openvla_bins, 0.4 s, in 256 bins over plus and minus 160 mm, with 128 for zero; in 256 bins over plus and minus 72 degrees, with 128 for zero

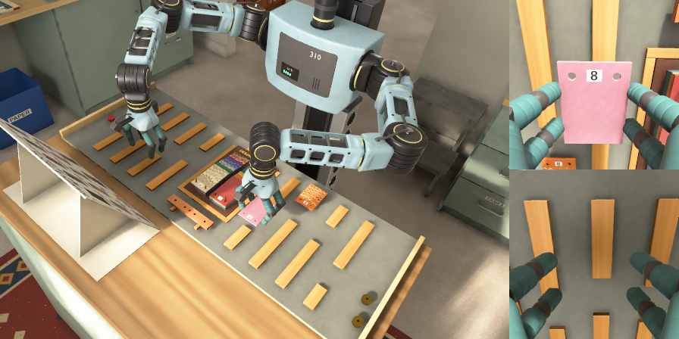R -305 -69 1122, -6 70 71, -78 -48 40, 62, tips 18 -39 131, 19 39 131, -19 39 131, -19 -39 131. L 9 98 997, -6 70 71, -78 -47 41, 53, tips 19 34 131, 19 -35 131, -19 -35 131, -19 34 131. Base. Camera 862, 6 -70 -71

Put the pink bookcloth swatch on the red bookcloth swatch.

128 128 128 128 128 128 141 128 128 128 128 128 128 128 128 128 128 128 128 94 91 163 128 128 128 88 128 128 128 128 128 128 128 128 128 128 128 128 128 128 128
